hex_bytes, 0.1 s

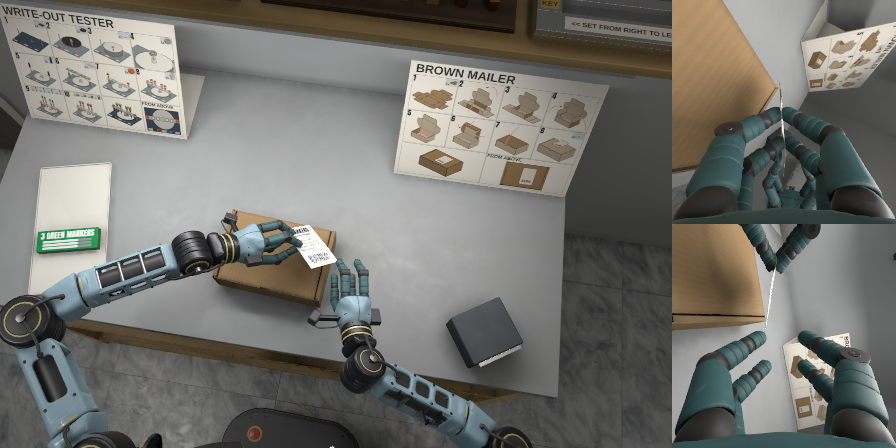R 1 1173 310, -13 37 92, 23 -89 39, 32, tips 19 -26 131, 19 23 131, -19 23 131, -19 -23 131. L -114 1187 385, 82 50 28, 36 -83 44, 0, tips 19 4 131, 19 -8 131, -19 -5 130, -19 7 130. Base. Camera 2165, -2 94 33, 100 2 0

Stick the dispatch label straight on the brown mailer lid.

8357F88128198CD857C5F7FE7F280D80085A81A80085C81A80079881A80480780C8037F280EFFF800800800800800800800800800800800800800800800
